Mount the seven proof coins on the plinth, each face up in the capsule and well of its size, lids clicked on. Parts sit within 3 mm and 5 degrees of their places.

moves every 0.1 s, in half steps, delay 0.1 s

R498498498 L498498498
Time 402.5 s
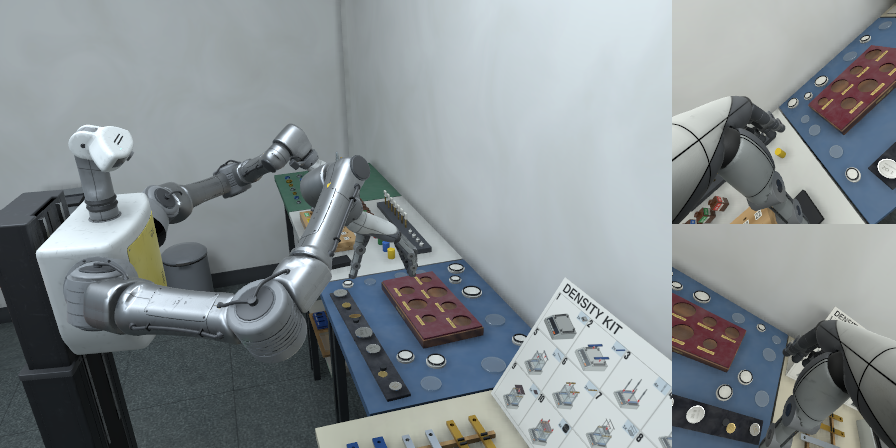C524 R514646515500600500600500507104t509490633i525612635m507613635r489613631e463622434 L488655630500600500400500493104t509510633i525388635m507387635r489387631e404647681

B503500500
B511500500
B522500500
B533500500
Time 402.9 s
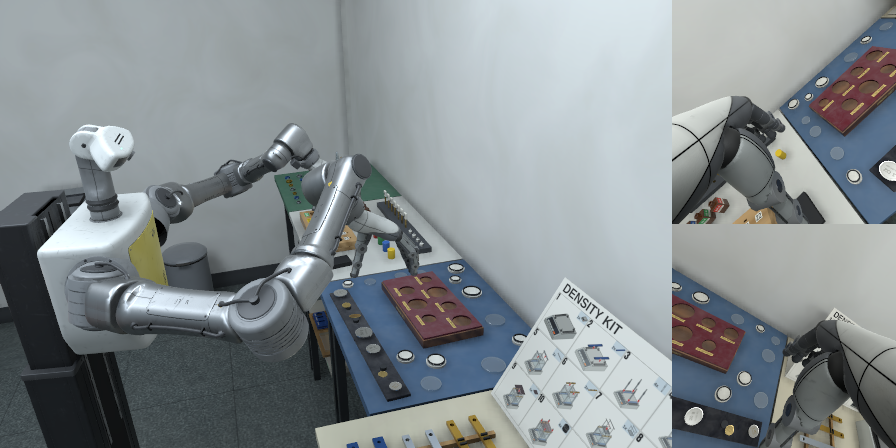C524 R516646515500600500600500507104t509490633i525612635m507613635r489613631e465622434 L490655630500600500400500493104t509510633i525388635m507387635r489387631e405647681

B541500500
B547500500
B550500500
B551500500
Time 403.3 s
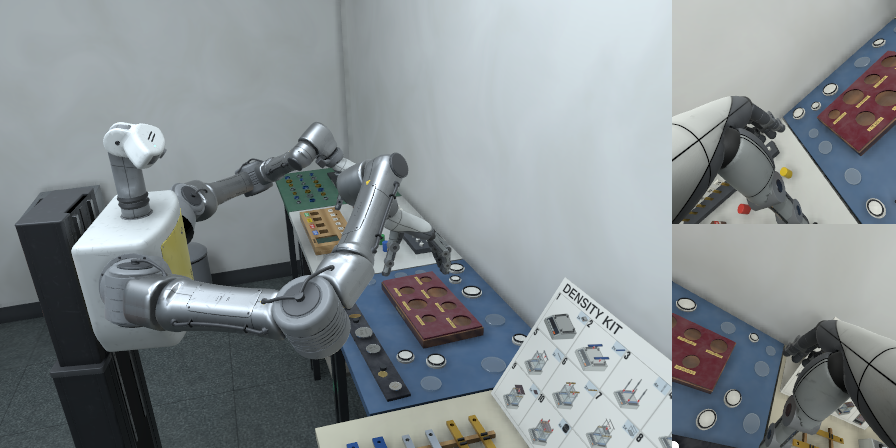C524 R534647517500600500600500507104t509490633i525612635m507613635r489613631e481622435 L508656632500600500400500493104t509510633i525388635m507387635r489387631e421647682

L494496499 B548500500
B543500500
B535500500
B526500500
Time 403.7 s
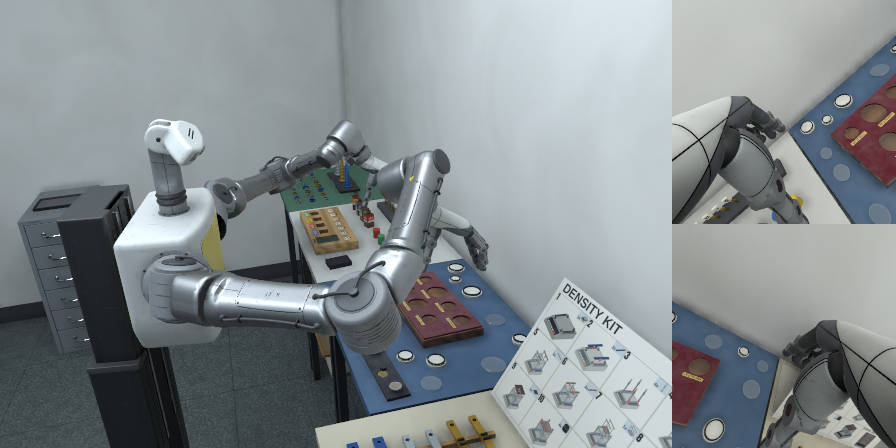C524 R553647518500600500600500507104t509490633i525612635m507613635r489613631e500622436 L527656633500600500400500493104t509510633i525388635m507387635r489387631e441647684

B515500500
hold
hold
hold
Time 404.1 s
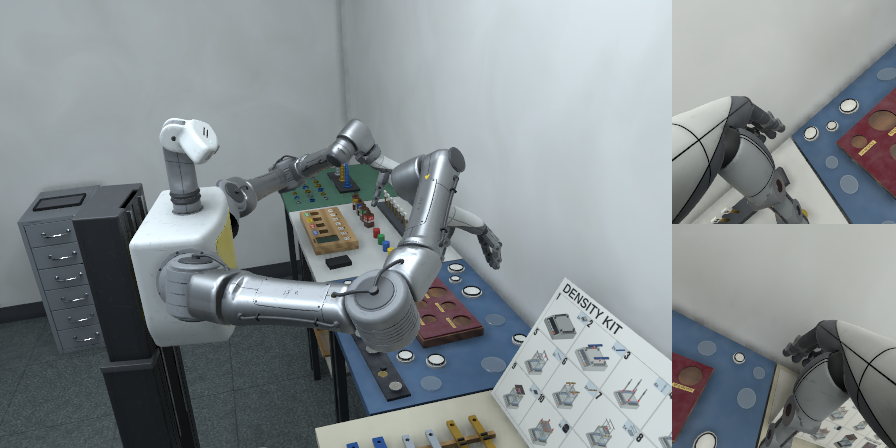C524 R558646518500600500600500507104t509490633i525612635m507613635r489613631e508622437 L532656633500600500400500493104t509510633i525388635m507387635r489387631e448647684

hold
hold
hold
hold
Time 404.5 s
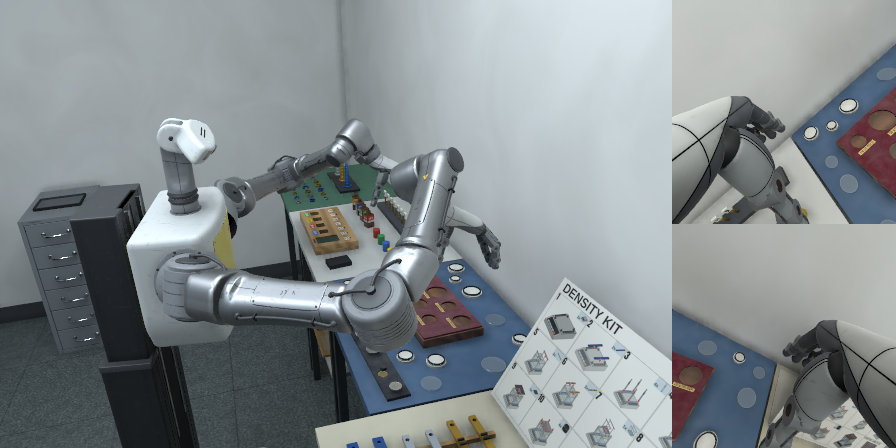C524 R558647518500600500600500507104t509490633i525612635m507613635r489613631e508622437 L532656633500600500400500493104t509510633i525388635m507387635r489387631e448647684

hold
hold
hold
hold
Le488466508
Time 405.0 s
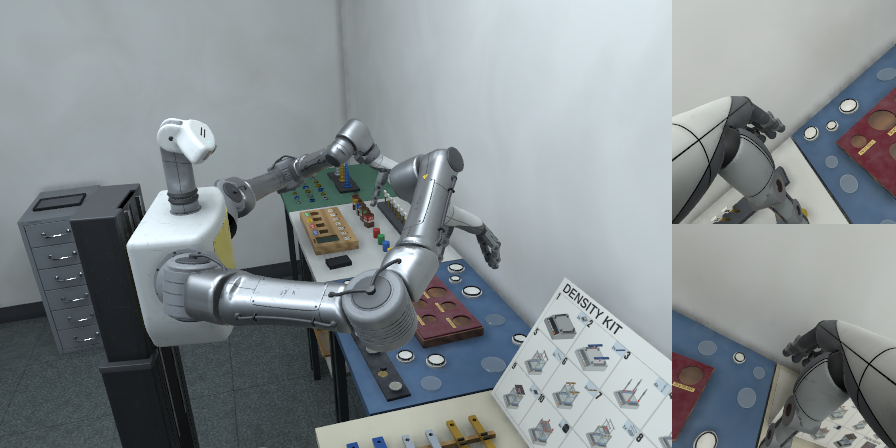C524 R558646518500600500600500507104t509490633i525612635m507613635r489613631e508622437 L532655633500600500400500493104t509510633i525388635m507387635r489387631e448647684

Le472430517
Re502504502 Le466410518
Le469412510
Le475422505
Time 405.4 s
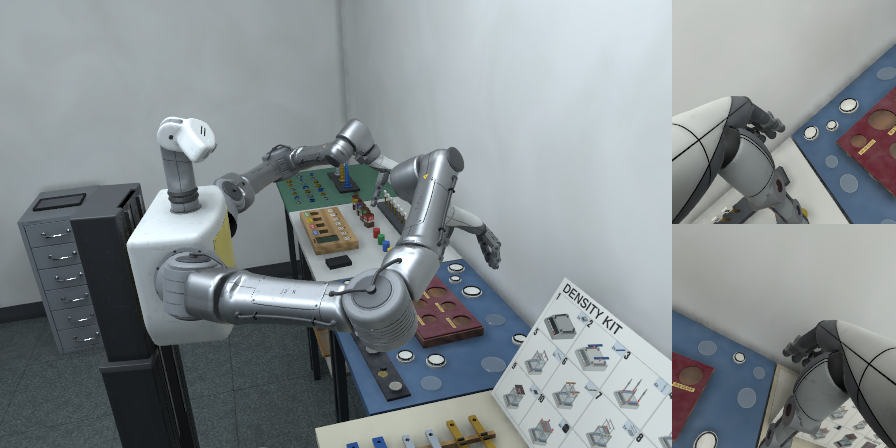C524 R558646518500600500600500507104t509490633i525612635m507613635r489613631e508622437 L532656633500600500400500493104t509510633i525388635m507387635r489387631e443635687

Le480430500
Le482438498
Le487444495
Le489450494
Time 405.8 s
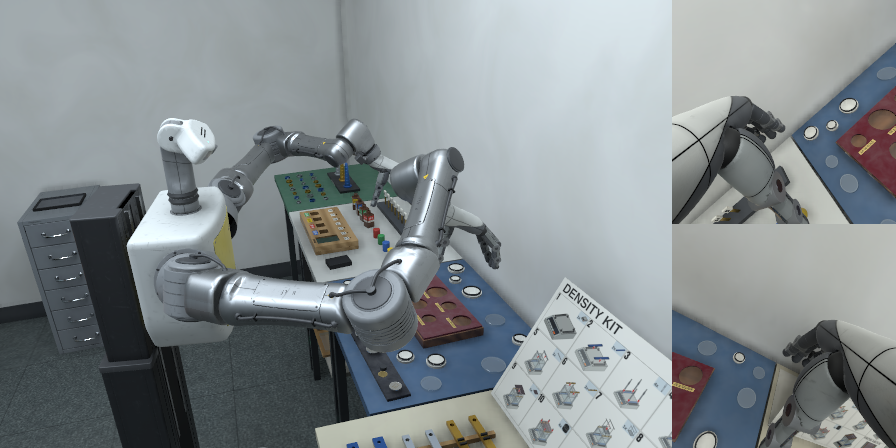C524 R558646518500600500600500507104t509490633i525612635m507613635r489613631e508622437 L532656633500600500400500493104t509510633i525388635m507387635r489387631e438620687

Le493456493
hold
hold
hold
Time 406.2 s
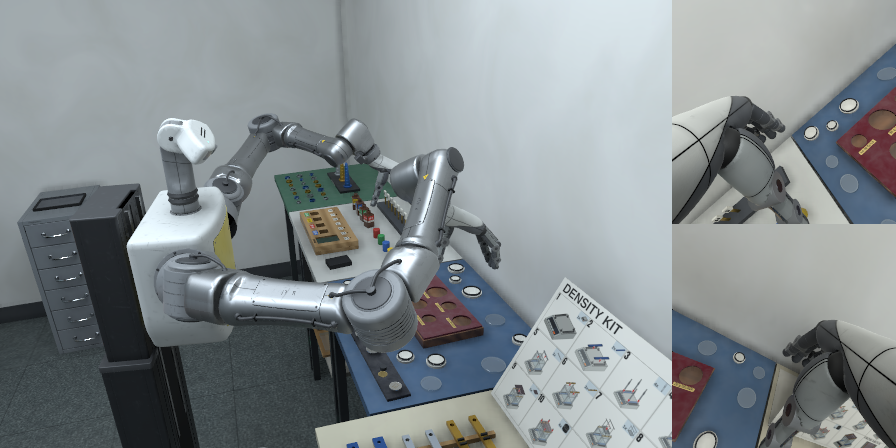C524 R558646518500600500600500507104t509490633i525612635m507613635r489613631e508622437 L532655633500600500400500493104t509510633i525388635m507387635r489387631e435611686

hold
hold
Li498500500m499509500r500503500
Li496500500m499532493r499526500
Li493500500m499556471r499558482
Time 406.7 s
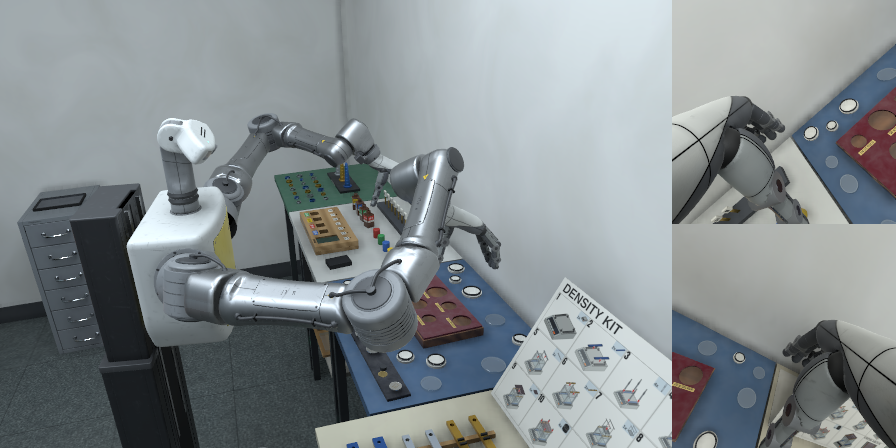C524 R558646518500600500600500507104t509490633i525612635m507613635r489613631e508622437 L532655633500600500400500493103t509510633i524387635m506393635r489389631e435611686

Li494500500m501551453r500563454
Li496500500m502531455r501539446
Lr502513463
Li499500500m500503490
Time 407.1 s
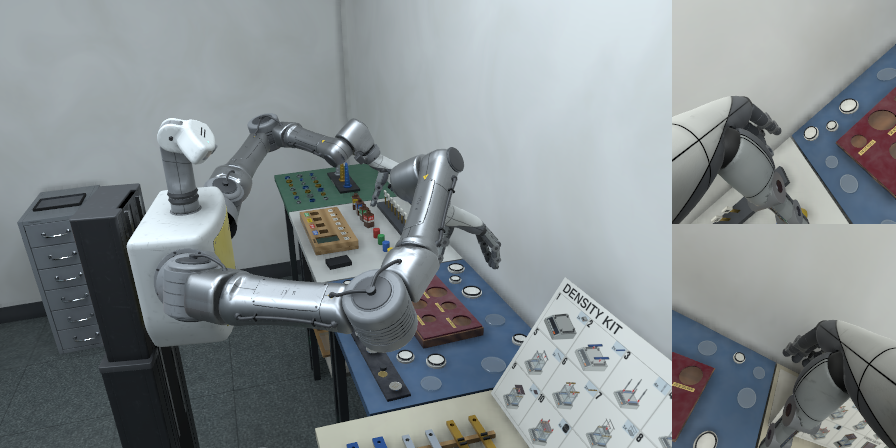C524 R558646518500600500600500507104t509490633i525612635m507613635r489613631e508622437 L532655633500600500400500493074t509510633i517388634m507452586r488456582e435611686

Lr501501493
L501500496t501496501i500502501r500500495
L511506488500502500500t501493501i500506501
L527518477t502490501i500510501
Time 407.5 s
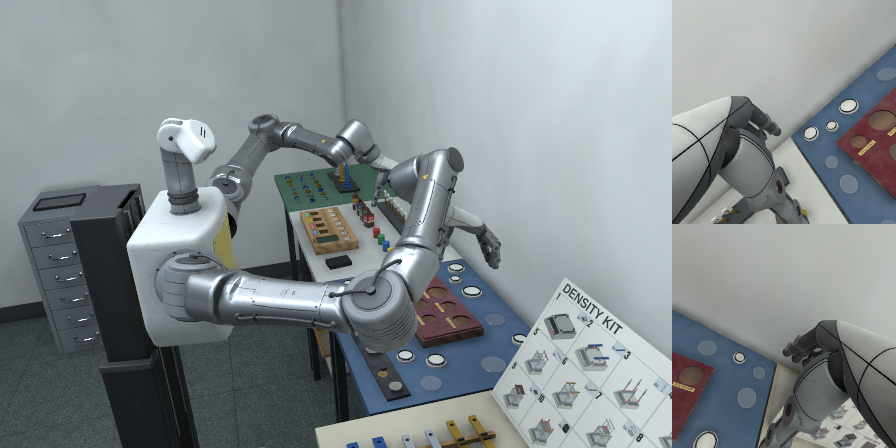C524 R558646518500600500600500507104t509490633i525612635m507613635r489613631e508622437 L533656633500600500400500493070t509508634i517390635m506453581r489457572e435611686

L551534461500504500500t502490500i500510500e571526483
L569546448500508500500t502491500i500510500e591540475
L577552442500510498500t502491497i500510496e598548466
L577556440500508498500t502490494i500511493
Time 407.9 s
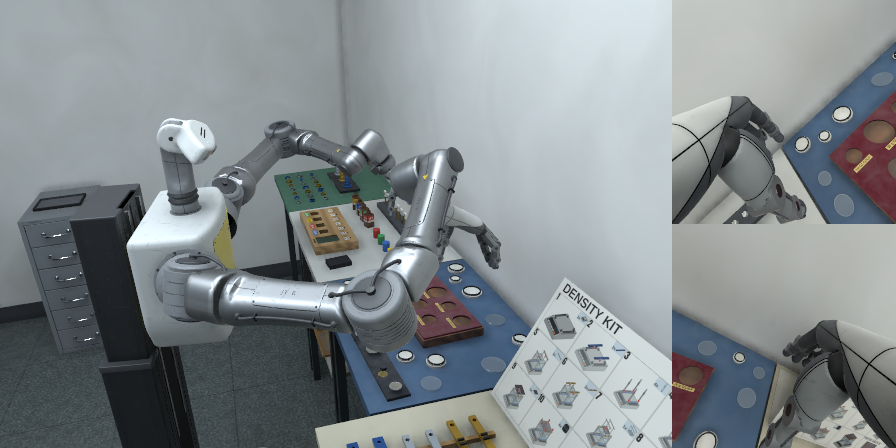C524 R558646518500600500600500507104t509490633i525612635m507613635r489613631e508622437 L544663625499600500400499497051t511495634i517404636m506453581r489457571e448616684

L575556441500506498500t503490491i500510490
L575560441500508498500t502492492i500504495
L574562443501508496500t501496495i500504495
L572564443501508496500t501498497
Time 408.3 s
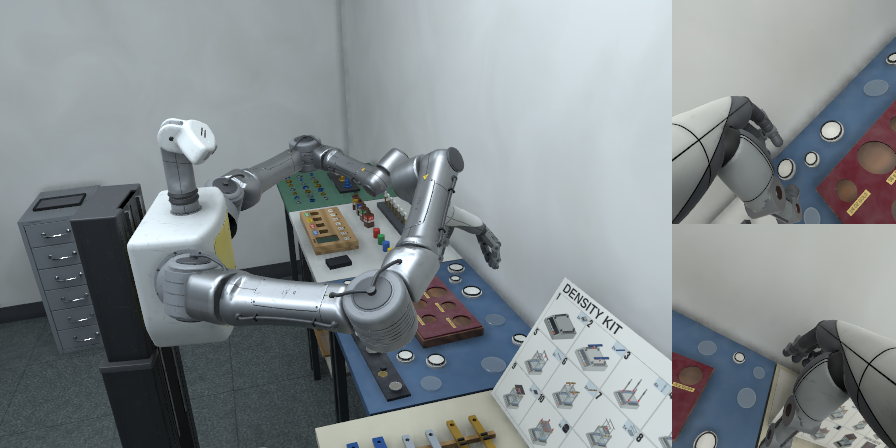C524 R558646518500600500600500507104t509490633i525612635m507613635r489613631e508622437 L560676613499600500400499503033t514483625i517415626m506453581r489457571e466627676

L570568445500506498500
L567570448500506498500t500499503i500503500m500500499
L562568455t500490501i501511497m500500497r500499498e554544443
L552562461501504496500t500499499i499500500m500499500r500499500
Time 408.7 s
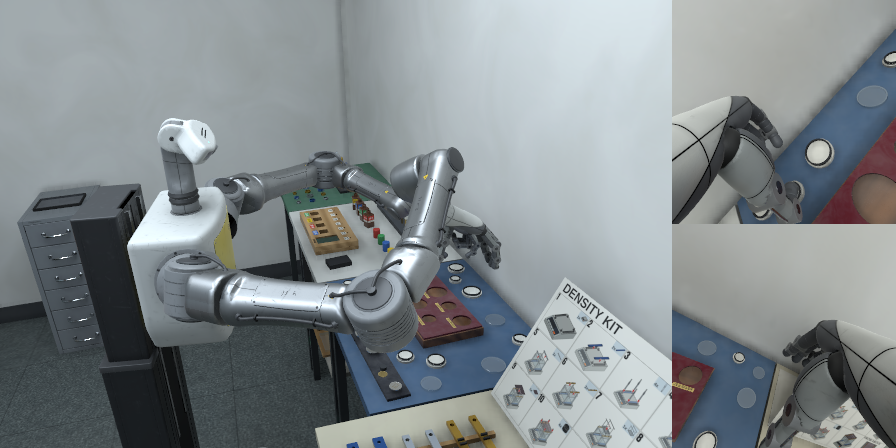C524 R558646518500600500600500507104t509490633i525612635m507613635r489613631e508622437 L575691603499600500400499507029t514482625i517419624m506453580r489457571e480637665

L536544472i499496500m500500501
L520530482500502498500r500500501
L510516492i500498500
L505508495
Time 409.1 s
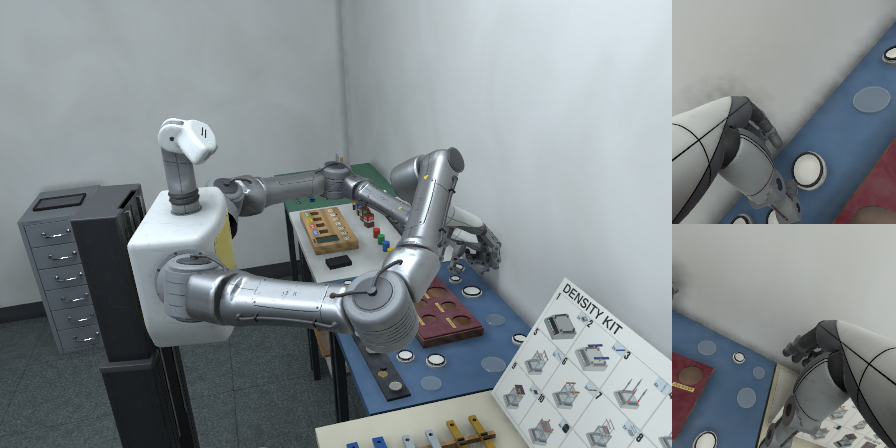C524 R558646518500600500600500507104t509490633i525612635m507613635r489613631e508622437 L582699597499600501400499509029t515481622i516418623m506453581r489456571e486643657

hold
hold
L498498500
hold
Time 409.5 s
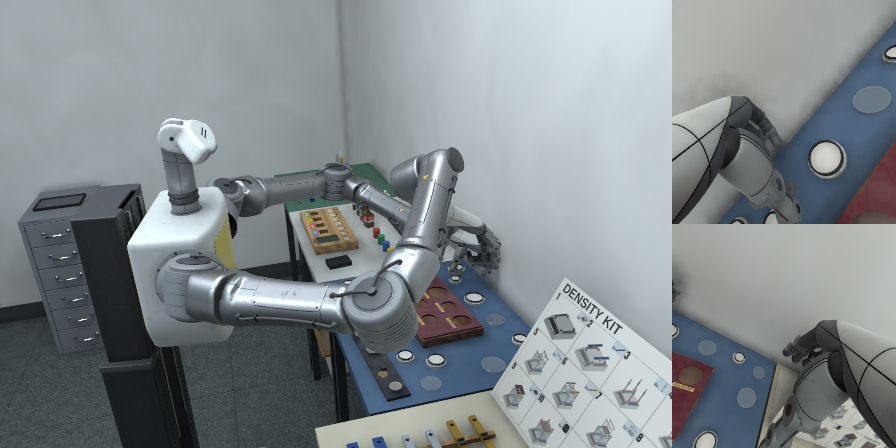C524 R558646518500600500600500507104t509490633i525612635m507613635r489613631e508622437 L582700597500600501400500509029t514481622i517418623m506453581r489456571e487644656

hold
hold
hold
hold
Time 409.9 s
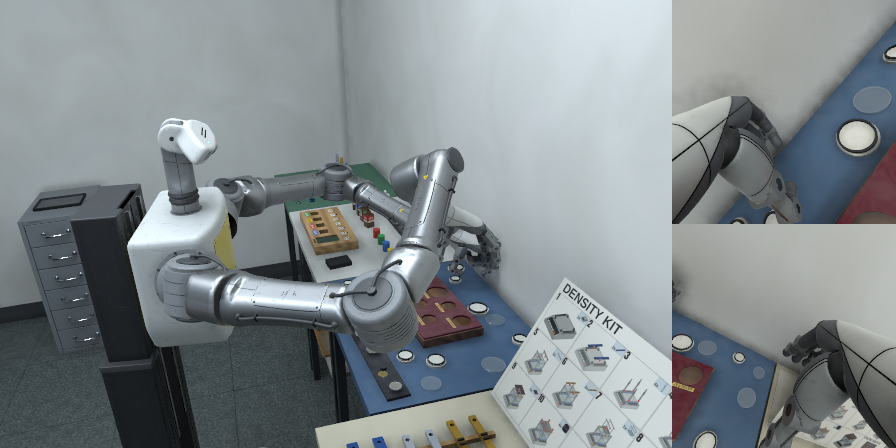C524 R558646518500600500600500507104t509490633i525612635m507613635r489613631e508622437 L582700597500600500400500509029t514481622i517418623m506453581r489456571e487644656

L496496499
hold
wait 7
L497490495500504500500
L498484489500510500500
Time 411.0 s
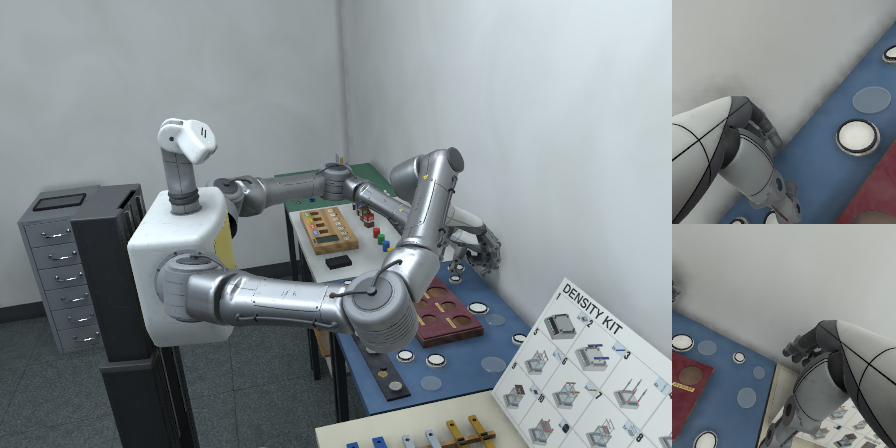C524 R558646518500600500600500507104t509490633i525612635m507613635r489613631e508622437 L582700597500600501400500509029t514481622i517418623m506453581r489456571e487644656

L498484479498520500500
L498488467498530500500
L498492461500536500500
L498496459500538498500
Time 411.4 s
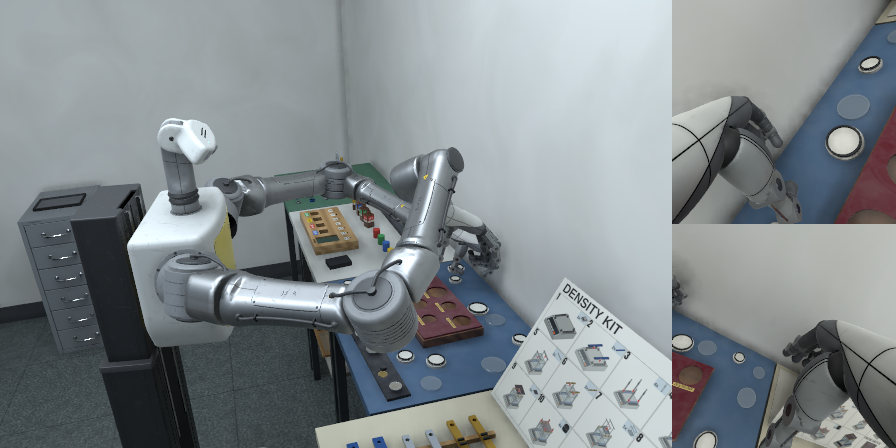C524 R558646518500600500600500507104t509490633i525612635m507613635r489613631e508622437 L582697592500600500403500525029t514481622i517418623m506453581r489456571e488643655

L498500459500538500500
L498502461500538500500
L498502459500538500500
L498506461498538500500
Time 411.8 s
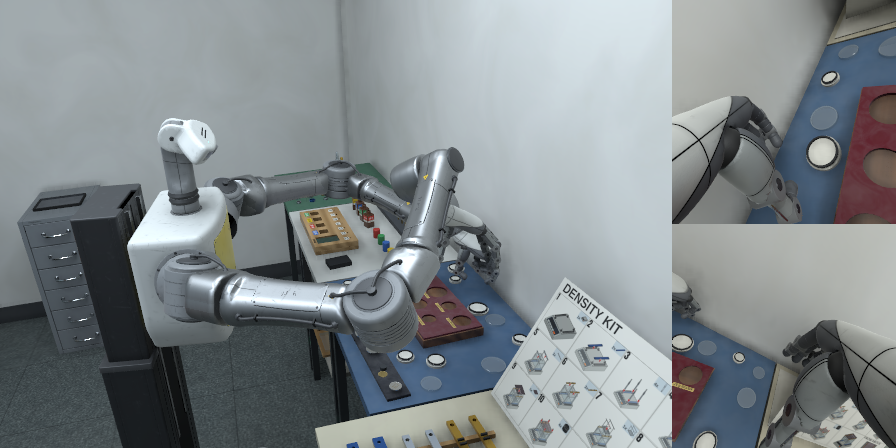C524 R558646518500600500600500507104t509490633i525612635m507613635r489613631e508622437 L582698584500600501414500551029t514481622i517418623m506453581r489456571e490641652

L497506463498536500500e520498471
L498506467500530500500e520500469
L499504475500522500500e515502474
L497502485500514500500e509504484
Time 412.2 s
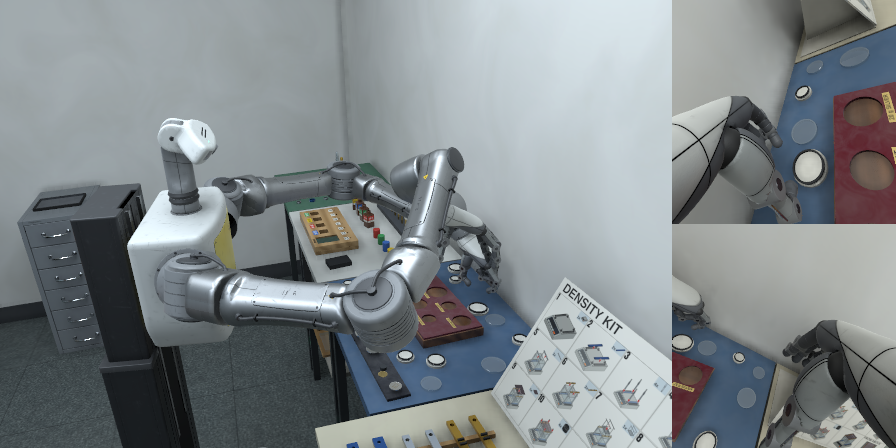C524 R558646518500600500600500507104t509490633i525612635m507613635r489613631e508622437 L582700576500600500428500570029t514481622i517418623m506453581r489456571e494641647

L497500493500508500500e506500489
L497500495500504500500e509504487
L498498498500502500500
hold
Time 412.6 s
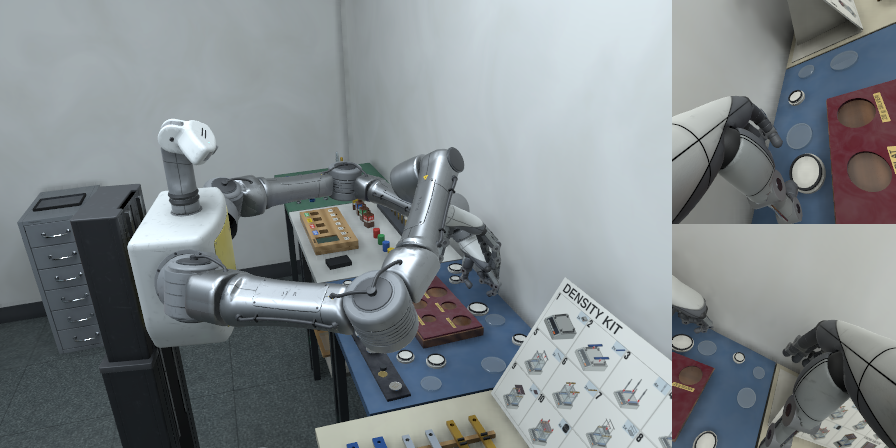C524 R558646518500600500600500507104t509490633i525612635m507613635r489613631e508622437 L582700575500600500432500574029t514481622i517418623m506453581r489456571e495641646

hold
hold
L495516497
L493534495
L493544495
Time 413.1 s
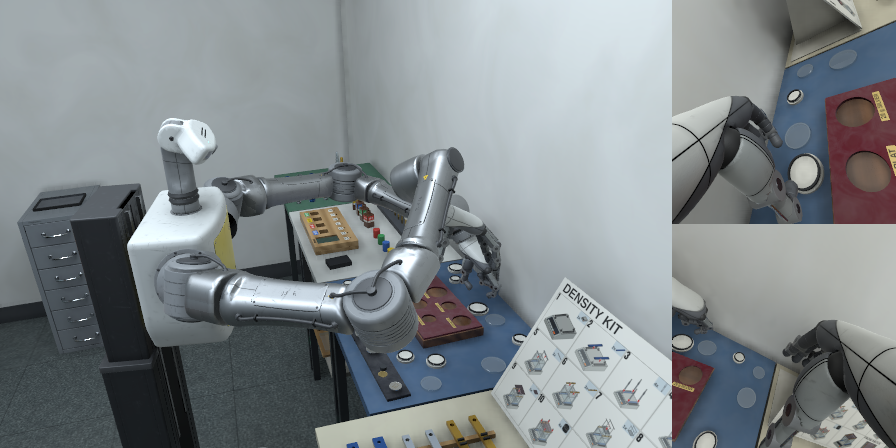C524 R558646518500600500600500507104t509490633i525612635m507613635r489613631e508622437 L582703574500600500432500574029t514481622i517418623m506453581r489456571e495642645

L497538495
L496528497
L498518500
L498508500
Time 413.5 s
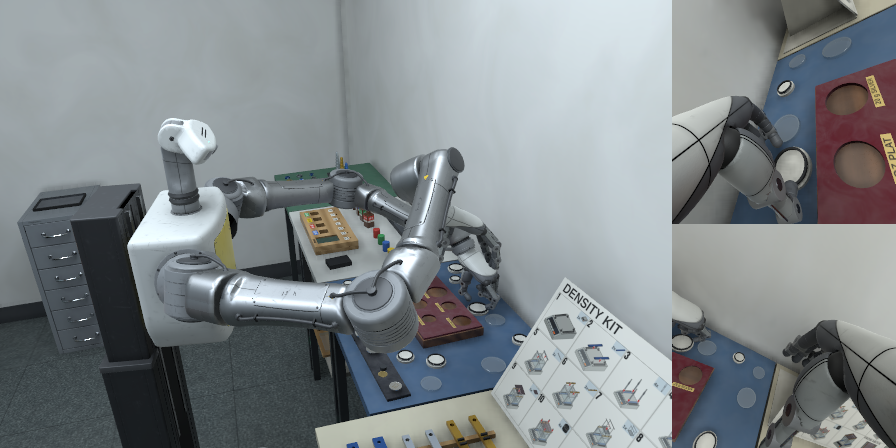C524 R558646518500600500600500507104t509490633i525612635m507613635r489613631e508622437 L582710574500600500432500574029t514481622i517418623m506453581r489456571e495646644

L498504500
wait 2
L496498499
hold
Lt500498500i500502500
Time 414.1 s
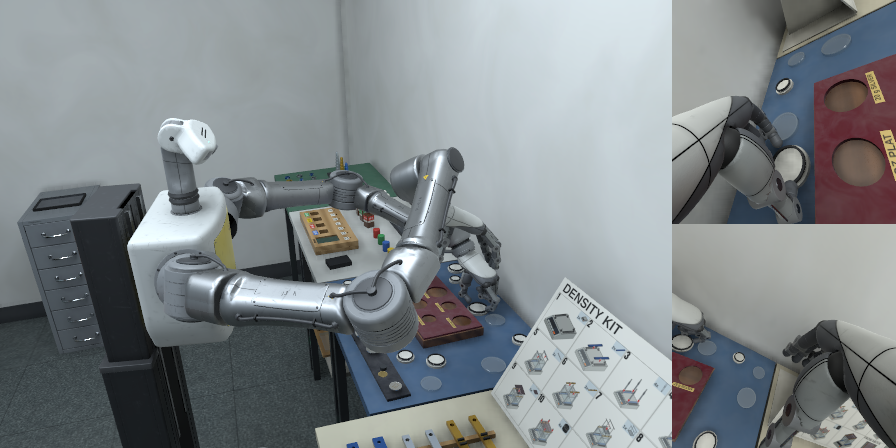C524 R558646518500600500600500507104t509490633i525612635m507613635r489613631e508622437 L582711574500600500432500574029t514481622i517418623m506453581r489456571e495647644

Lt501495500i500505500
hold
Li501505500
Lt499501499i500502499m500500499
